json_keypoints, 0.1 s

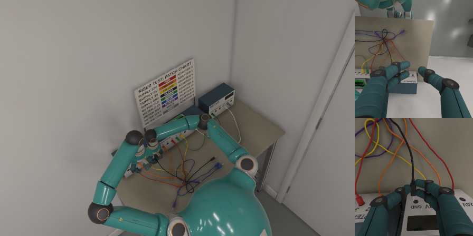R 513 36 964, 5 0 -100, 0 100 0, 6, tips 0 -13 144, 12 10 146, -12 9 146. L 350 185 1222, 6 0 -100, -1 100 0, 16, tips 0 17 145, 12 -16 146, -12 -17 147. Base. Camera -342 419 2305, 56 -37 -74, -62 -78 -8
{"right": {"points": [507.6, 35.8, 1083.5, 513.4, 23.0, 963.7, 513.4, 48.6, 963.6], "thumb": [0.0, -13.0, 144.5], "index": [11.5, 10.0, 145.7], "middle": [-11.5, 9.5, 146.0]}, "left": {"points": [343.2, 184.8, 1341.7, 349.8, 203.2, 1221.9, 350.0, 166.9, 1221.8], "thumb": [0.0, 17.2, 145.5], "index": [11.5, -15.8, 146.4], "middle": [-11.5, -16.5, 146.8]}, "base": [0.0, 0.0, 0.000]}

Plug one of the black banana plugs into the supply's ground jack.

{"right": {"points": [532.5, 36.6, 1053.6, 536.6, 27.8, 933.5, 536.6, 47.8, 933.7], "thumb": [0.0, 11.1, 132.2], "index": [11.5, -10.8, 134.8], "middle": [-11.5, -10.5, 135.8]}, "left": {"points": [343.0, 184.8, 1341.8, 349.6, 203.3, 1222.0, 349.8, 166.9, 1221.9], "thumb": [0.0, 17.3, 145.5], "index": [11.5, -15.9, 146.3], "middle": [-11.5, -16.1, 146.1]}, "base": [0.1, 0.0, 0.000]}
